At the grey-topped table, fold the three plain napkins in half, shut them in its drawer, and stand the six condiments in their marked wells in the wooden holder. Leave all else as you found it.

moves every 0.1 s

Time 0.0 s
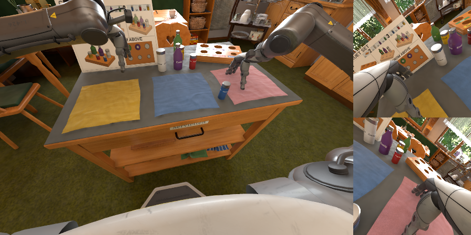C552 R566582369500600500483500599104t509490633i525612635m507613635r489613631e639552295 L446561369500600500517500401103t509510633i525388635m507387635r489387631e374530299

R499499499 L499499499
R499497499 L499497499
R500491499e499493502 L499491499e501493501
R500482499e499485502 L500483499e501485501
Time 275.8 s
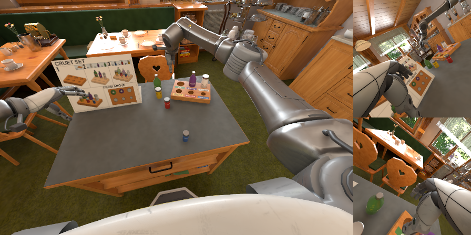C552 R485601430500600502490498600075t511506634i525596635m507596635r489597632e555551345 L389597338518591539463543418103t509510633i525387634m506387635r489387631e343551217

R465500498500493501500
R467502499501494500500
R469507499501494500500
R471511499501494500500
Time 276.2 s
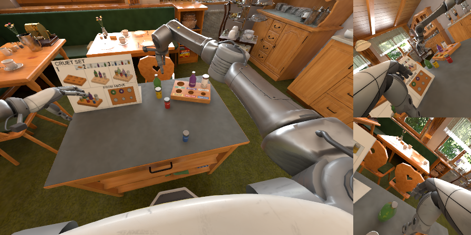C552 R471603431500600502481498598075t511506634i525596635m507596635r489597632e541551344 L389597338518591539463543418103t509510633i525387634m506387635r489387631e343551217

R476513499500495501500
R483514499500496501500
R490515500
R496517499
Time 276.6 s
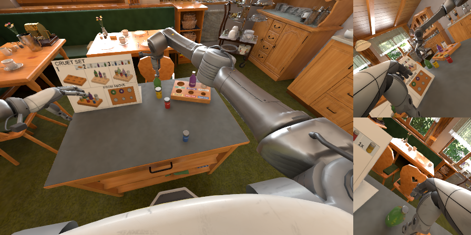C552 R464609431499600502477498597075t511506634i525596635m507596635r489597632e531554342 L389597338518591539463543418103t509510633i525387634m506387635r489387631e343551217

R499519498501500500500
R501520499
R501520498
R500519498
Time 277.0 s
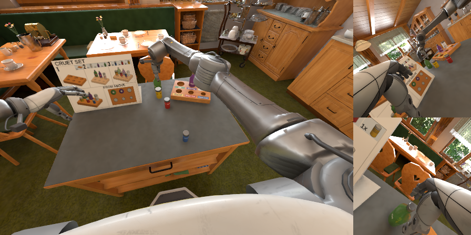C552 R463618431499600502476498597075t511506634i525596635m507596635r489597632e528558341 L389597338518591539463543418103t509510633i525387634m506387635r489387631e343551217

R502516498
R502514498
R502512498
R501510497
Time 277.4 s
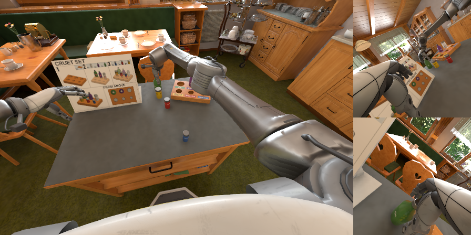C552 R463624431499600502477498597075t511506634i525596635m507596635r489597632e526561340 L389597338518590539463543418103t509510633i525387634m506387635r489387631e343551217

R502505497
R502501497
R502499498
hold
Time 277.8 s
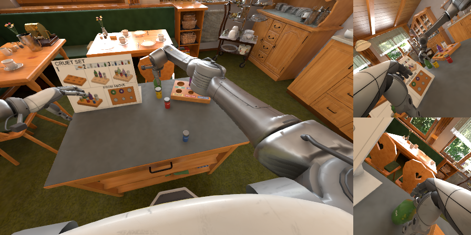C552 R463626431499600502477498597075t511506634i525596635m507596635r489597632e526562339 L389597338518590539463543418103t509510633i525387634m506387635r489387631e343551217

hold
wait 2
R502498497
R502498496
hold
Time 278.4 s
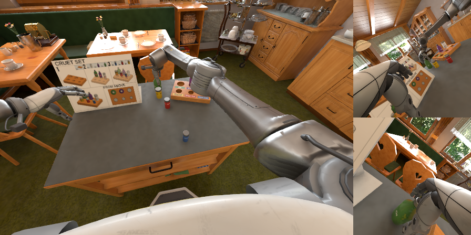C552 R463626431499600503476497597075t511506634i525596635m507596635r489597632e526562340 L389597338518590539463543418103t509510633i525387634m506387635r489387631e343551217

R503498497
hold
hold
R502502498t501504500i500497500m500498500r500498500
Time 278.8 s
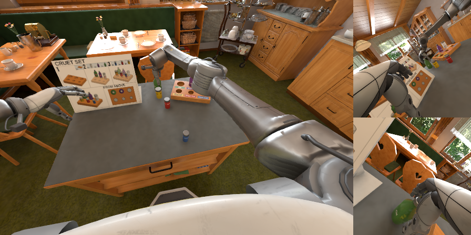C552 R463625431499600503477497597075t511506634i525596635m507596635r489597632e527562340 L389597338518590539463543418103t509510633i525387634m506387635r489387631e343551217

R502505498t501507500i500493500m500494500r500495500
R502506498t502510500i500490500m500491500r500492500
R503505498t502510500i500490500m500490500r500490500
R502504497500500500500t501504500i500495500m500490500r500489500
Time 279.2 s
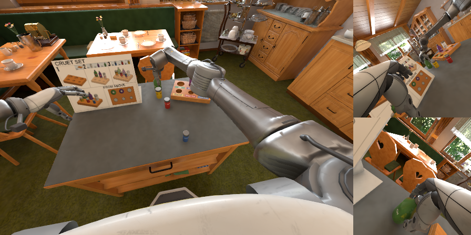C552 R463628431499600502477498597055t513515634i525586635m507587635r489589632e526563339 L389597338518590539463543418103t509510633i525387634m506387635r489387631e343551217

R502502497t500503500i500495500m500495500r500495500
Rt500503500i500496500m500497500r500496500
Rt500499500i500501500m499500500
R502499497t500510499i499495500m500497500r500496500
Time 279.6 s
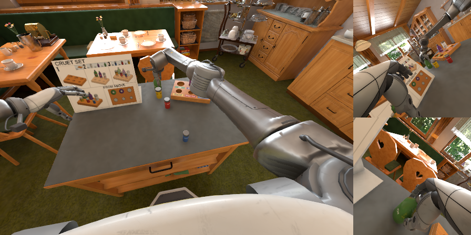C552 R463629431500600502477498597050t513517634i525584635m506582635r489581632e525564339 L389597338518590539463543418103t509510633i525387634m506387635r489387631e343551218

Rt502522496i499488498m500494498
Rt502529494i499484497m500491498
Rt502525495i499486497m500492498r500499500
Rt501523495i499485497m500491498r500497500
Rt501519496i499487498m500492498
Rt501517497i499489499m500493499
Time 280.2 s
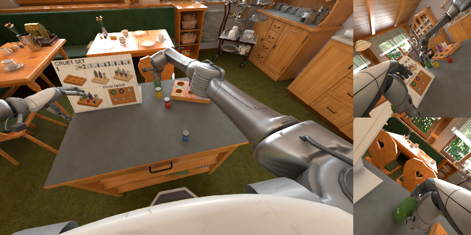C552 R463629431500600502477498597046t514520634i525583635m506581635r489576632e525564339 L389597338518590539463543418103t509510633i525387634m506387635r489387631e343551217

Rt500514498i499490499
Rt500513498i499491499m500494499
Rt500512498i499492499
Rt500510499i499493499m500495499
Rt500509499i499494499m500496499
R502498498t500508499
R502496498t500508499i499495499
R502493497t500508499
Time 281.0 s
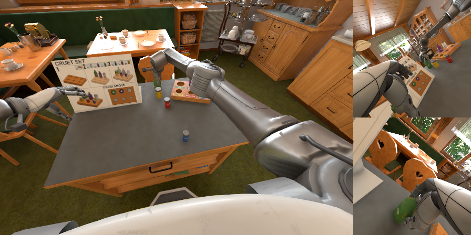C552 R463629431500600502477498597047t513518634i525582635m506581635r489576632e525563339 L389597338518590539463543418103t509510633i525387634m506387635r489387631e343551217

R502489497t500509499i499494499
R502485497t500510498
R504481498t500511498
R506476498500501500500t500511498
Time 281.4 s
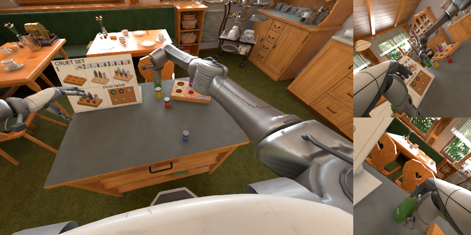C552 R464624431500600502477498597047t513518634i525582635m506581635r489576632e528561340 L389597338518590539463543418103t509510633i525387634m506387635r489387631e343551217

R508472498500502500500t500512499i500493499
R509473498500503500500t500512498m500495499
R511478499499504500500t500512498e505494501
R515484500499504500500t500512498e508497501
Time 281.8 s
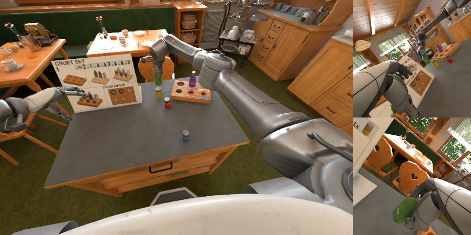C552 R467615431500600502481498598047t513518634i525582635m506581635r489576632e533557342 L389596338518590539463543418103t509510633i525387634m506387635r489387631e343551217

R519490500500505501500t500511499
R527493501500507500500t500511499m500496499
R534495502500509500500t500510499
R539495503500510500500t500510498i499494499
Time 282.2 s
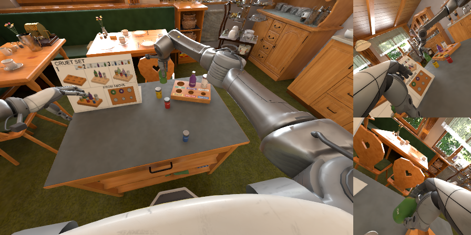C552 R476612432500600502490498599047t513518634i525582635m506581635r489576632e542556344 L389596338518590539463543418103t509510633i525387634m506387635r489387631e343551217

R541496503500511500500t500510498
R539496504500511500500t500509499
R536497503500509500500t500510499
R531499502500508500500t501512499i499493499
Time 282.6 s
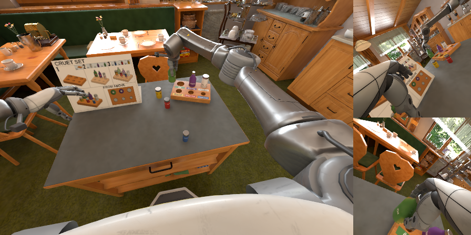C552 R492611434500600503505497600047t513518634i525582635m506581635r489576632e553555345 L389596338518590539463543418103t509510633i525387634m506387635r489387631e343551217

R527500502499507500500t501512498
R523503502499506500500t501512498
R521505501500505500500t500511498i499494499
R518507500500504500500t500511499
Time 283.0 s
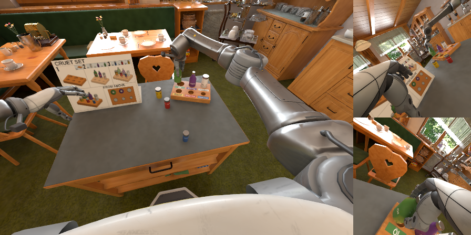C552 R501613435500600502514498599047t513518634i525582635m506581635r489576632e558556344 L389596338518590539463543418103t509510633i525387634m506387635r489387631e343551217

R514506500500503500500t500511499
R509506500t500511498
R505506499t500511498
R503505499t500510498
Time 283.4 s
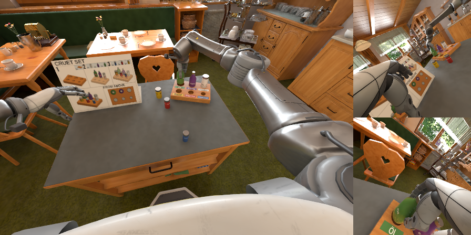C552 R505616436500600502516498599047t513518634i525582635m506581635r489576632e560557344 L389596338518590539463543418103t509510633i525387634m506387635r489387631e343551217

R502504498t500510499
R501502498t500512499
Rt500512498i500493499
R501499499t500512498
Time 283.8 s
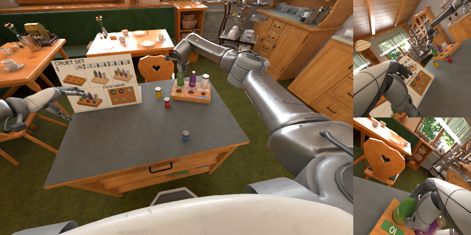C552 R506618436500600502516498599047t513518634i525582635m506581635r489576632e560558344 L389596338518591539463543418103t509510633i525387634m506387635r489387631e343551217

Rt500511498
Rt500511498i499494499
Rt500511499
Rt500511499
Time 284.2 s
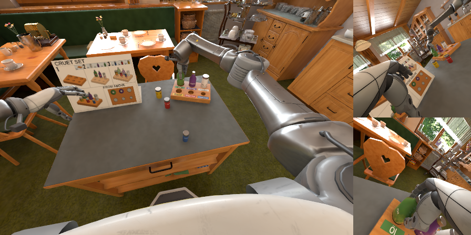C552 R506618436500600502516498599047t513518634i525582635m506581635r489576632e560558344 L389596338518591539463543418103t509510633i525387634m506387635r489387631e343551217

R501498499t500511498
Rt500511498
Rt500511498
Rt500511499
Rt500512498
Rt500512498i499493499
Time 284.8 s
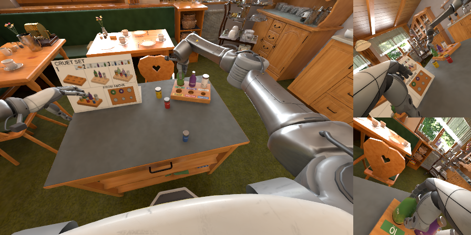C552 R505618436500600502516498599047t513518634i525582635m506581635r489576632e560558344 L389596338518590539463543418103t509510633i525387634m506387635r489387631e343551217

R502498499t500511498
Rt500511499
R503499499t500511499
R502500499t500512498
R502501499t500512498
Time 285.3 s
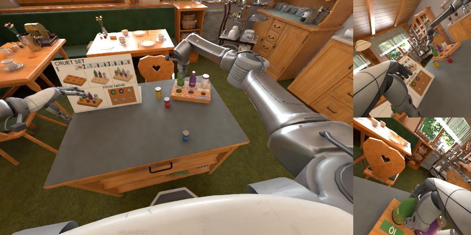C552 R506619436500600502516498599047t513518634i525582635m506581635r489576632e560558344 L389596338518591539463543418103t509510633i525387634m506387635r489387631e343551217

R501502499t500511498i500494499
R502503499t500511499
R501504498t500510499
R501504498t500511499
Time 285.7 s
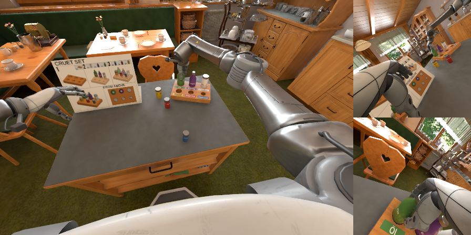C552 R506621436500600502516498599047t513518634i526582635m506581635r489576632e560559344 L389596338518591539463543418103t509510633i525387634m506387635r489387631e343551217

R501504498t500511498
R502503499t500510498
R501503499t500510498
R501503499t500510499
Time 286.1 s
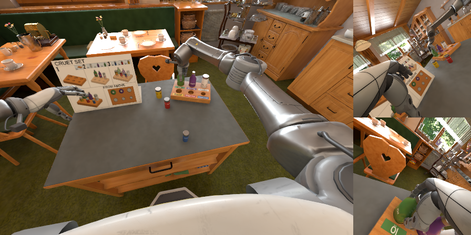C552 R506623436500600502516498599047t513518634i526582635m506581635r489576632e559560344 L389596338518591539463543418103t509510633i525387634m506387635r489387631e343551217

R501503498t501512499
R501502498t501513498i499493499
R501501498t501512498
Rt501511498
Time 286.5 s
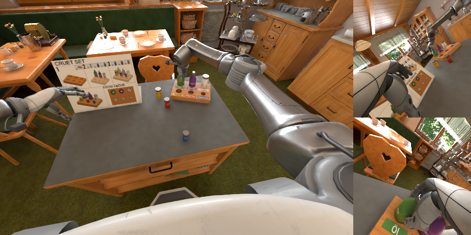C552 R506624436500600502516498599047t513519634i525582635m506581635r489576632e559561344 L389596338518590539463543418103t509510633i525387634m506387635r489387631e343551217

Rt501511499
Rt501511499
Rt501512498m500495499
R502501499t501509499i499495500m500496500
Rt500503500i500498500m500499500
R502500499t500499500i500501500m500501500
Rr500501500
R501500499t500499500i500501500m500501500r500502500
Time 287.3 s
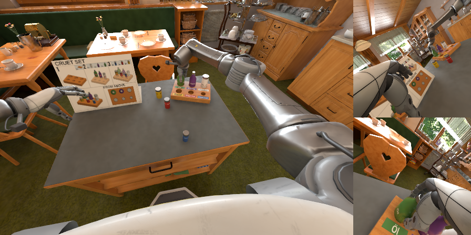C552 R506625436500600502516498599050t513516634i526583635m506582635r489576632e559561344 L389596338518590539463543418103t509510633i525387634m506387635r489387631e343551218

Ri500501500m500502500
Rt500497500i500503500m500504500r500504500
Rt499494500i500506500m500508500r500508500
Rt499494500i500507500m500508500r500512500
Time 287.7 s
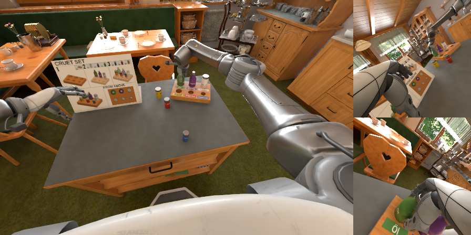C552 R506625436500600502516498599057t513514634i526587635m507586636r489581632e559561344 L389596338518590539463543418103t509510633i525387634m506387635r489387631e343551217

Ri499505500r500511500
hold
hold
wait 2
R501498499
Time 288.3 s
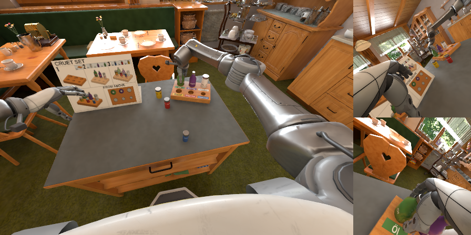C552 R506625436500600502516498599066t512510634i525592635m507592635r489592632e559561344 L389596338518590539463543418103t509510633i525387634m506387635r489387631e343551217

hold
R501497499
R501493498
R502488498
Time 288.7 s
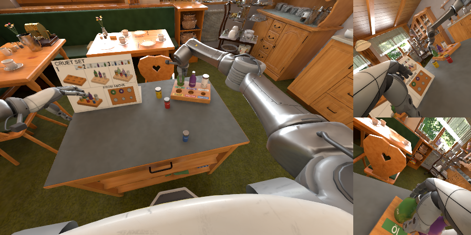C552 R506624436500600502516498599066t512510634i525592635m507592635r489592632e559561344 L389596338518590539463543418103t509510633i525387634m506387635r489387631e343551217

R502481498
R502476499e499492501
R501472499e500491500
R501472498
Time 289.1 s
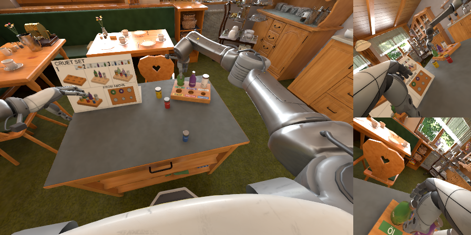C552 R506615436500600502516498599066t512510634i525592635m507592635r489592632e561557344 L389596338518590539463543418103t509510633i525387634m506387635r489387631e343551217

R500471497
R501473497
R501482497
R501492498
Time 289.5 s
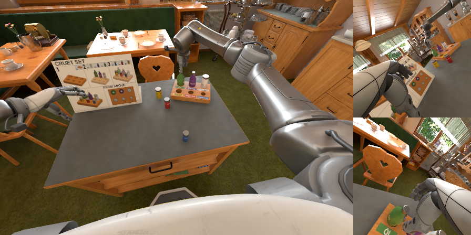C552 R506605436500600502516498599066t512510634i525592635m507592635r489592632e562552345 L389597338518590539463543418103t509510633i525387634m506387635r489387631e343551217

hold
hold
hold
hold
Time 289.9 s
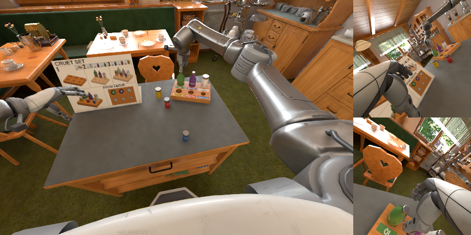C552 R506605435500600502516498599066t512510634i525592635m507592635r489592632e562552345 L389597338518590539463543418103t509510633i525387634m506387635r489387631e343551217

R502497489t501505500i500496500m500496500r500497500
R502495480501501500500t501506500i500495500m500495500r500495500
R503494474501502500500i500495500m500495500
R503494472500502500500t500504500i500498500m500499500r500497500
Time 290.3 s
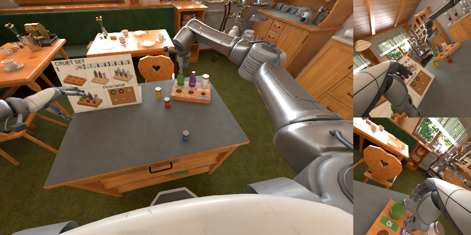C552 R506603428500600503518497598055t513515634i525587635m507587636r489588632e568551344 L389597338518590539463543418103t509510633i525387634m506387635r489387631e343551217

R503495471499502500500t501511499i500494500m500497499
R502497469499502500500t499500500i500499500m500499500
R502498466499502500500
R503499462500502500500e516503496 Le499502502
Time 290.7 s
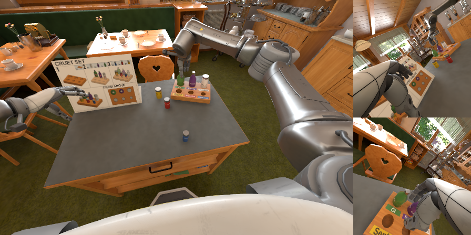C552 R507603415500600503521497598052t513517634i525585635m507586635r489587632e576550343 L389597338518590539463543418103t509510633i525387634m506387635r489387631e343551217

R503500458500503500500
R502501454499503500500
R502502451499503500500
R503503448499504500500
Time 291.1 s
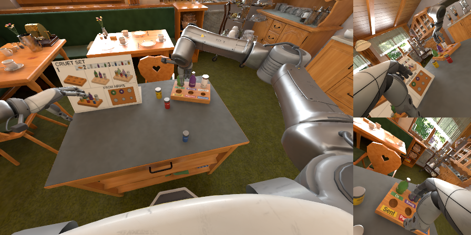C552 R507604396500600504525496597053t513516634i525585635m507586635r489587632e583551341 L389597338518590539463543418103t509510633i525387634m506387635r489387631e343552218

R503504446499504499500
R503504444499504499500
R502505444499504500500
R502505444499504500500
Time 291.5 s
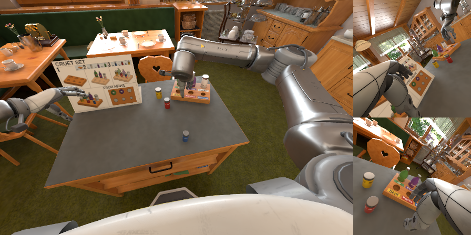C552 R508606374500600504531496595053t513516634i525585635m507586635r489587632e587551340 L389597338518590539463543418103t509510633i525387634m506387635r489387631e343552218

R502505445499504500500e494487503
R502506446499504499500e488473504
R502506449499504499500e484465504
R502506452e481467504
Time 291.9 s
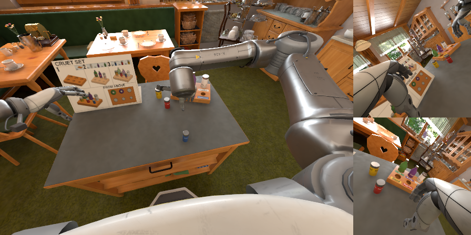C552 R509608353501600504535496593053t513516634i525585635m507586635r489587632e583541341 L389596338518591539463542418103t509510633i525387634m506387635r489387631e343550218

R503506456499503500500e477472503
R503505460499503500500e476475504
R503510462499503499500e471480504
R502510465499502499500e468480503
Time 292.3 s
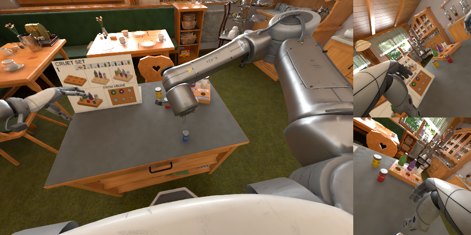C552 R509612337501600504539496592053t513516634i525585635m507586635r489587632e574532342 L389597338518591539463543418103t509510633i525387634m506387635r489387631e343551218

R502512467499502499500e468483503
R503512469499502500500e466487501
R503513475e471497501
R502514481499501500500
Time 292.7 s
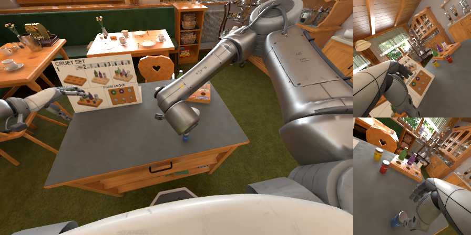C552 R510617326501600504541496591053t513516634i525585635m507586635r489587632e561527343 L389597338518590539463543418103t509510633i525387634m506387635r489387631e343551218

R501513489e486508502
R501513493e487505501
R501512496e488503500
R501510497e490501500
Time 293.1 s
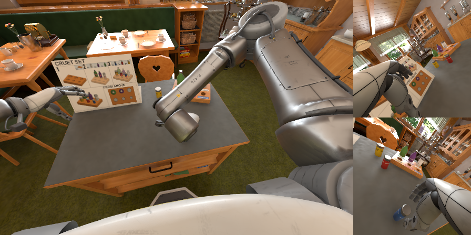C552 R510623324501600503541497591053t513516634i525585635m507586635r489587632e555529344 L389596338518591539463543418103t509510633i525387634m506387635r489387631e343551218

R501505499
hold
hold
hold
hold
